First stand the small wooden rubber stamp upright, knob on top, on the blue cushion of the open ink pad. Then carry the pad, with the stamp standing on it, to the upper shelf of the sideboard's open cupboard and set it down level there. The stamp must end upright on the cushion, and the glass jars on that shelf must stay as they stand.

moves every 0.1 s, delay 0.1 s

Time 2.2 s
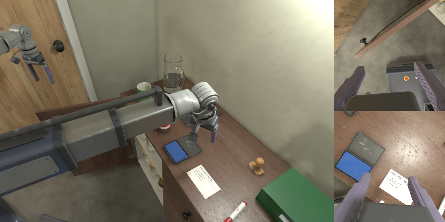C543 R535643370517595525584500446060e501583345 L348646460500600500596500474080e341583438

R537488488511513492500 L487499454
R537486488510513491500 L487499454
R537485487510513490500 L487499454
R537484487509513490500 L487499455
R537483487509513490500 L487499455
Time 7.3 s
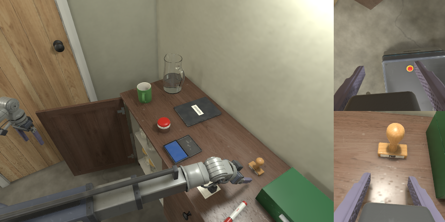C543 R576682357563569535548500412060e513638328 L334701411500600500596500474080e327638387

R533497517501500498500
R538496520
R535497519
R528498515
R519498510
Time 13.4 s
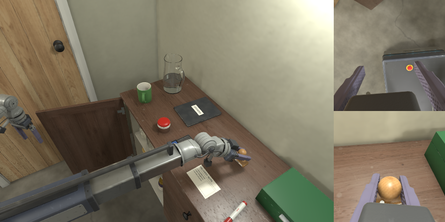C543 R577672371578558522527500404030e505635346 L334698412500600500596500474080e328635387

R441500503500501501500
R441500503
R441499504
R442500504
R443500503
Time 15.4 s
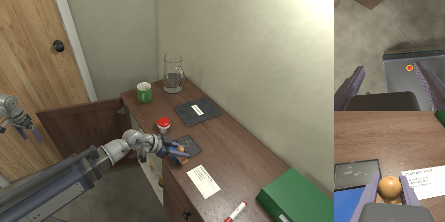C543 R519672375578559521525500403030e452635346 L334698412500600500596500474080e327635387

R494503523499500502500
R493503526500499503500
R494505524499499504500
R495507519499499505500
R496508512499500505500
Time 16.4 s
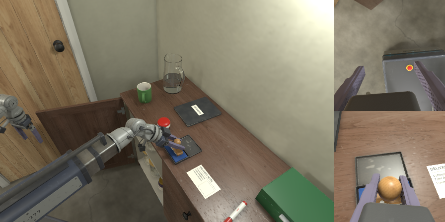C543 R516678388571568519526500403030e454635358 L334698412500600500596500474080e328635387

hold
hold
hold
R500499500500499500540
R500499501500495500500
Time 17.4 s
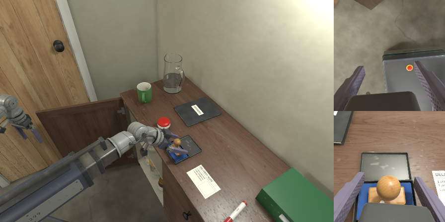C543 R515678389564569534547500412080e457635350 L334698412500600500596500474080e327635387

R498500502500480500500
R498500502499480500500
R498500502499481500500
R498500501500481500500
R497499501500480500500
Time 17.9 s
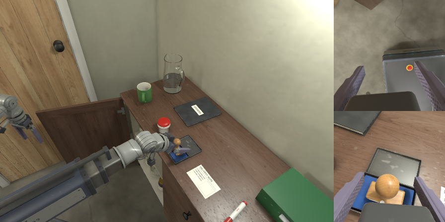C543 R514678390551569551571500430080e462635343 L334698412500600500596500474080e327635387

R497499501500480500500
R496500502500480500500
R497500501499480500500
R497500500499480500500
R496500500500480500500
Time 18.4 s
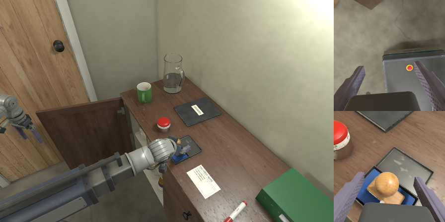C543 R513679390528570566592500461080e475635336 L334698412500600500596500474080e328635387

R496499500500481500500
R496500500500481500500
R497500499499481500500
R497500500499480500500
R496500499499480500500
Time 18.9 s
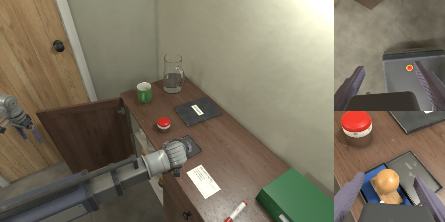C543 R511679390506570571600499492080e485635335 L334698412500600500596500474080e328635387

R496500499499481500500
R496499498500481501500
R497499498500481501500
R497500498499480500500
R497500498499481500500
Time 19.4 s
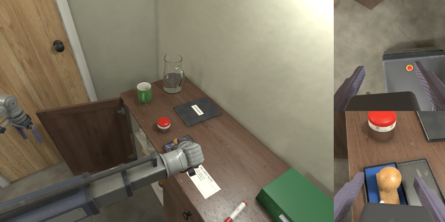C543 R510679389482570569597500526080e498635336 L334698412500600500596500474080e328635387

R497499498500484500500
R497499498500487500500
R498499499
hold
hold
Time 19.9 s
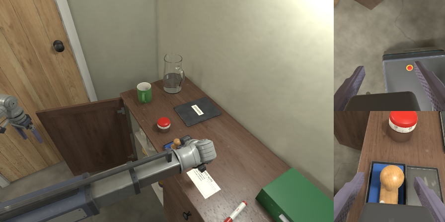C543 R509679388465571562587500549080e507635340 L334698412500600500596500474080e328635387

R499503500497499498500
R498508499495499497500
R498510499493500496500
R499510499493500496500
R500509499494500496500
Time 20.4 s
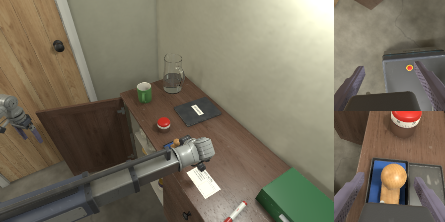C543 R508682388467575557587500550080e506635342 L334698412500600500596500474080e328635387

R501507499495500497500
R500505499496500498500
R500503500497500498500
hold
hold
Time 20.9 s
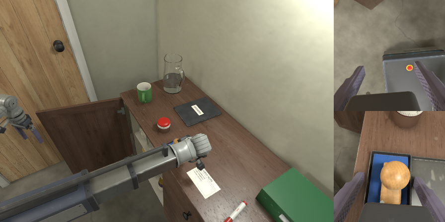C543 R509686388471581550586500550080e504635345 L334698412500600500596500474080e328635387

hold
R499499500500500500484
hold
hold
R500499500
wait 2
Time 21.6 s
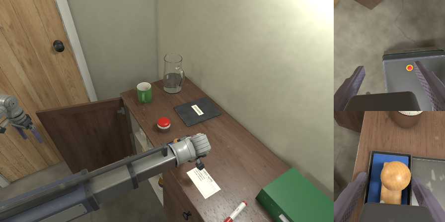C543 R508686388471581550586500550072e504635345 L334698412500600500596500474080e328635387

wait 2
R500497500500500500490 L499497500
R500491500e500491500 L499491500e499491500
R499484500e500485500 L499484500e499485500
R499482500e499482500 L500482500e500482500
R499486500e500487500 L500486500e500487500
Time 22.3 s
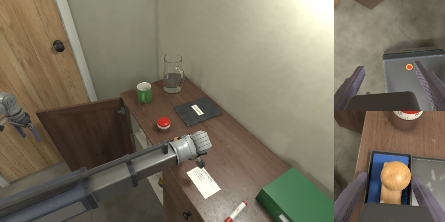C543 R509681388471581550586500550071e504630345 L334693412500600500596500474080e327630387

hold
hold
hold
R496499501500503500500
R492498501500507500500
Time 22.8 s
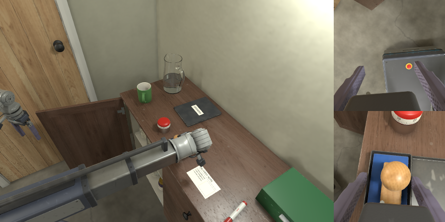C543 R509680388471581550587500550071e504629345 L334691412500600500596500474080e327629387

R486498502500511500500
R483498502500514500500
R479499503500517500500
R477499503500518500500
R476499504500519500500
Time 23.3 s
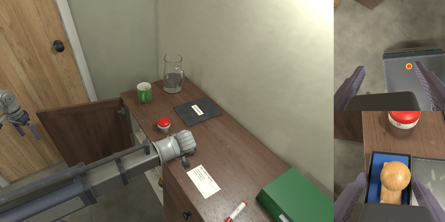C543 R501680389483581556596500529071e491629343 L334691412500600500596500474080e327629387

R476498504500520499500
R476498504500520500500
R476498504500520500500
R477499506500519500500
R476499506500519500500
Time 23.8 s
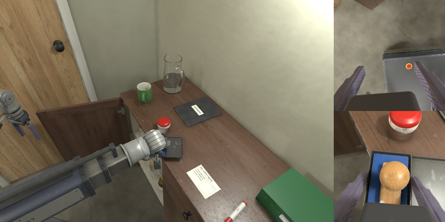C543 R489680391503581558600500494071e468629341 L334691412500600500596500474080e328629387

R476499508500520500500
R476499509500520500500
R477499511500520500500
R478499514500520500500
R479499518500520500500
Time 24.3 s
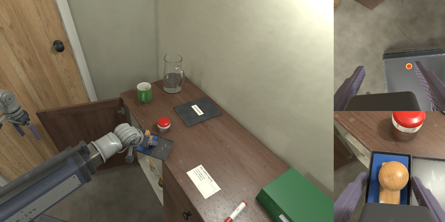C543 R476680397525582552590500457071e443629346 L334691412500600500596500474080e328629387

R479499520500520500500
R477499518500520501500
R474499514501519501500
R472499510501519500500
R471499508501520500500
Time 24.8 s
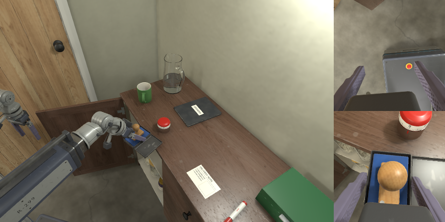C543 R463680405541582540570500429071e426629358 L334691412500600500596500474080e328629387

R475499509501518500500
R480499510500515500500
R486500508500511500500
R490499506500508500500
R495499503
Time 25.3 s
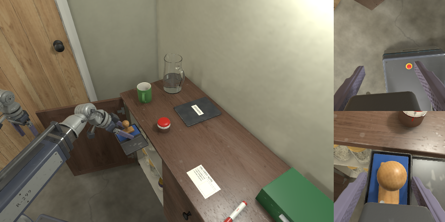C543 R454680409550581530552500414071e416629366 L334691412500600500596500474080e328629387

R498500501500502501500
hold
R500499500500500500500
hold
R500501500 L500501500
R500504500e500505500 L500504500e499505500
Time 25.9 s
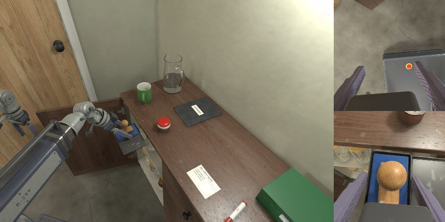C543 R453680410550581529549500413071e414629368 L334691412500600500596500474080e327629387

R500508500e499509500 L500508500e499509500
R500512500e499513500 L500512499e499513500
R500516500e499517500 L500516499e499517499
R500519499e499520500 L500519500e500520500
R500522499e500521500 L500522500e500521500
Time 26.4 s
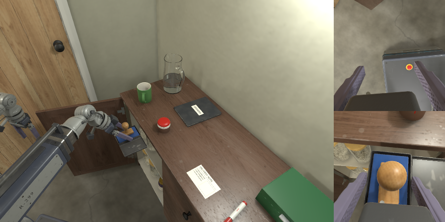C543 R454686410550581529549500413071e414636368 L334697411500600500596500474080e327636387

R500525500e501523501 L500526500e499523500
R500528500e502524503 L500529500e499524500
R500528500e502523502 L500529500e499523500
R499527500e501523501 L500529500e499523500
R499527500e501523501 L500530500e499523500
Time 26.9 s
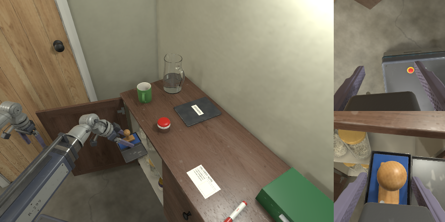C543 R454699410549582528549500413071e415648368 L334710411500600500596500474080e327648387

R500526500e500523501 L500529500e499523500
R500525500e500523500 L500529500e499523500
R500527500e500523501 L500530500e499523500
R500527500e501524501 L500530500e499524500
R500527500e501523501 L500530500e499523500
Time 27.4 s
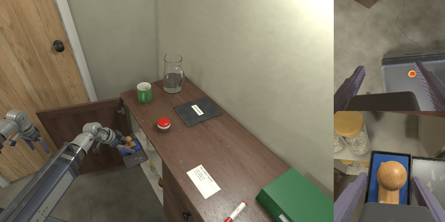C543 R453710410549582528549500413071e415658368 L334721411500600500596500474080e327658387

R500527500e500524500 L500530500e499524500
R500527500e500524501 L500530500e499524500
R500525500e499523500 L500529500e499523500
R500526500e500523500 L500529500e499523500
R499526500e500523500 L500529500e499523500
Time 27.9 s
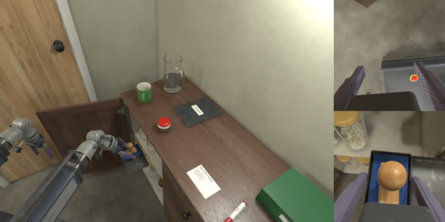C543 R454722410549582528549500413071e415671368 L334733412500600500596500474080e327671387

R500527500e500523500 L500530500e499523500
R500527499e500523500 L500530500e499523500
R500527499e501523500 L500530500e499523500
R500526500e500523500 L500530500e499523500
R500526500e500523501 L500530500e499523500
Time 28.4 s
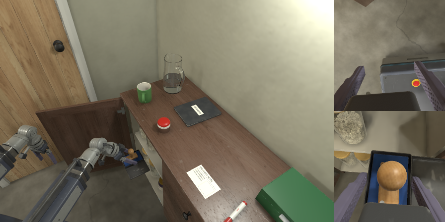C543 R453736409549583528549500413071e415686368 L334747412500600500596500474080e327686387

R500526500e500523501 L500529500e499523500
R499525500e499523500 L500528499e499523499
R500526500e500524501 L500529499e499524499
R500527500e500523501 L500529500e499523500
R500526500e501523501 L500529500e499523500
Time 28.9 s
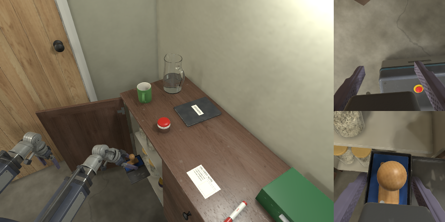C543 R453747410549582528549500413071e415696368 L334758411500600500596500474080e327696387

R500527500e500523501 L500530500e499523500
R500527500e500523500 L500530500e499523500
R500526500e500523500 L500529500e499523500
R500526500e500523500 L500529500e499523500
R500525500e499523500 L500528500e499523500
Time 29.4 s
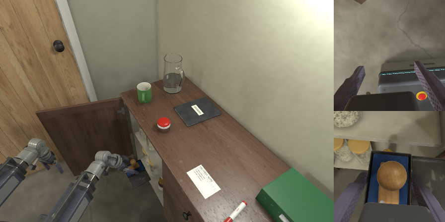C543 R454761410549582528549500413071e415711368 L334772411500600500596500474080e327711387

R500523500e498523499 L500526500e499523500
R499519500e497523498 L500522500e499523500
R499515500e498517498 L500517500e499517500
R500510499e499512499 L500511500e499512500
R500505499e500506500 L500505500e499506500
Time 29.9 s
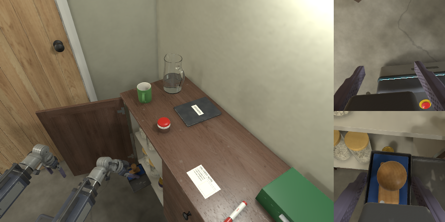C543 R453771410551581529549500413071e414720368 L334782411500600500596500474080e327720387

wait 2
R500499500
hold
L500500500
R501499501
R507499504
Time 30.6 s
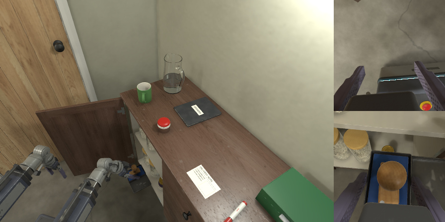C543 R453772410550581529549500413071e414721368 L334784411500600500596500474080e327721387

R514499508
R523499513
R529499518
R536499521
R541499524
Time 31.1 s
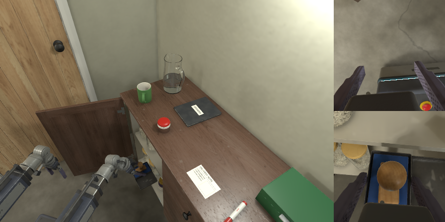C543 R466772417550581529549500413071e425721376 L334784411500600500596500474080e327721387

R543499525
R543499525
R543498525
R542498524
R538498522
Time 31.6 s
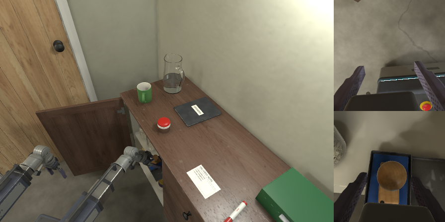C543 R488772430550582529550500413071e445721390 L334784411500600500596500474080e327721387

R531499518
R524499514
R517498510
R509498505
hold
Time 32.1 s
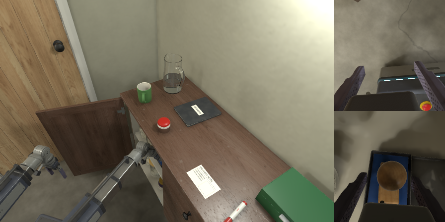C543 R500772436550581529549500413071e455721396 L334784411500600500596500474080e327721387

hold
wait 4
R500500500 L500500500
R500501500 L500501500
R500501500 L500502500
R500502500 L499502500
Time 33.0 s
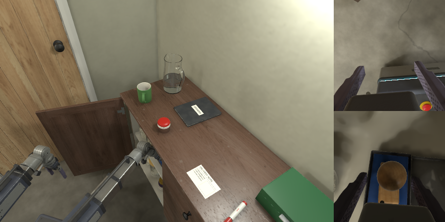C543 R500773436550581529549500413071e455722397 L334784411500600500596500474080e328722387

R500502500 L499503500
R499504500 L500504500
R499503500 L500504500
R500504500 L500504500
R500504500 L500504500
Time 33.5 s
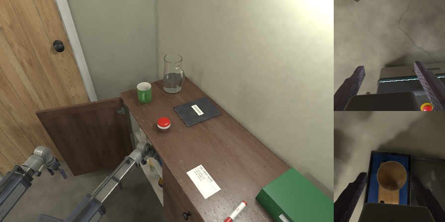C543 R500775436550581529549500413071e455724397 L334786412500600500596500474080e327724387

R500504500 L500504500
R499504500 L500505500
R500504500 L500505500
R500504500 L500505499
R500503500 L500504499
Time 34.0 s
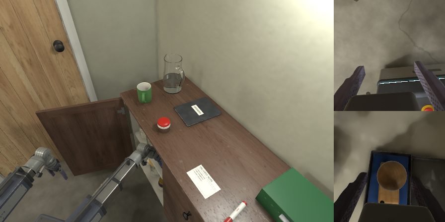C543 R500778436551581529549500413071e455727397 L334789412500600500596500474080e328727387

R500499500e500499500 L500499500e500499500
hold
hold
R500499500
hold
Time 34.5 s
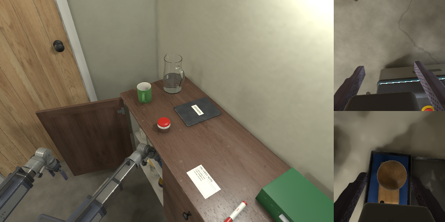C543 R500778436551581529549500413071e455727397 L334789411500600500596500474080e328727387

R500499500500500500510
hold
hold
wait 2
R498496499501500498500
R496491498503500495500
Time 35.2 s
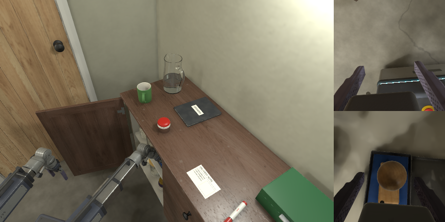C543 R500777436551581529549500413080e455727397 L334789412500600500596500474080e328727387

R487487492504500493500
R477486486505500492500
R466489480503500494500
R459494477502500497500
R457497475
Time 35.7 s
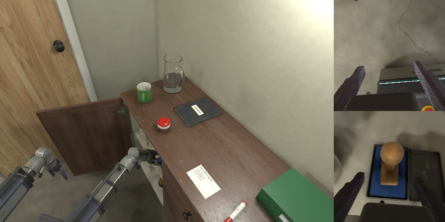C543 R489772430559573534549500413080e438727386 L334789411500600500596500474080e328727387

R456498474
R461498477
R467499481500500500500
R475499485
R482500490
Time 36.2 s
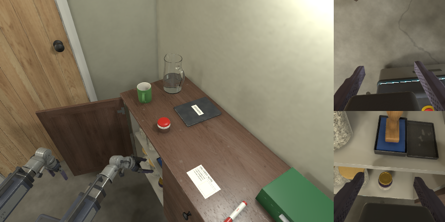C543 R469772419560572534549500413080e422727373 L334789411500600500596500474080e328727387

R491500495
hold
R500499500
R500499500
hold
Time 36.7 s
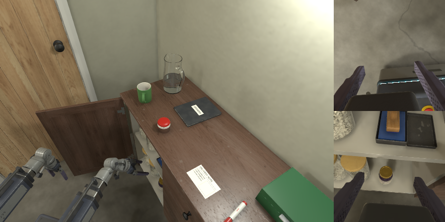C543 R466772417560572534549500413080e420727372 L334789411500600500596500474080e328727387

hold
hold
hold
hold
hold
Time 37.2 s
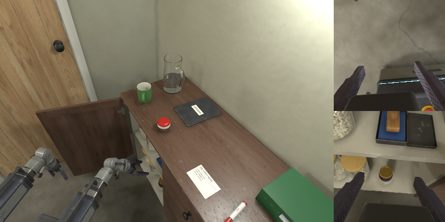C543 R466772417560572534549500413080e420727372 L334789411500600500596500474080e328727387

done
